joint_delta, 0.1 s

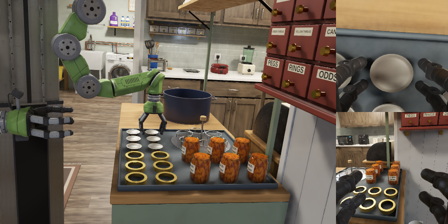R joints 5 -51 83 45 122 -92 14, 437 40 232, 31 95 0, 95 -31 1, 81, tips 18 -49 147, 18 48 147, -18 48 147, -18 -48 147. L joints 82 -30 47 86 135 126 -61, 122 522 31, 0 0 -100, 41 91 0, 71, tips 18 43 147, 18 -43 147, -18 -43 147, -18 44 147. Torso joints 810. Base. Camera 1209 -171 485, -78 56 -27, 57 82 7

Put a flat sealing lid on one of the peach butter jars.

R501500500500500499500499t500500500i500500500m500500500r500500500 L498494502505499502501501t500500500i500500500m500500500r500500500 B500500500
